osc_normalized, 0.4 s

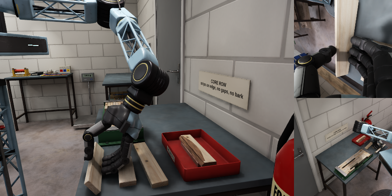R 572 -71 40, -52 -25 -82, 74 36 -57, 33, tips 0 -29 175, 30 27 178, 0 27 178, -30 27 178. Camera 855 -524 336, -27 94 -22, 96 27 -3

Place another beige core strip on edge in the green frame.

[0.006, 0.006, 0.001, -0.022, 0.055, 0.000, 0.77, 0.000, 0.023, -0.009, 0.000, -0.013, -0.003, 0.000, -0.007, -0.004, 0.000, -0.009, -0.005]
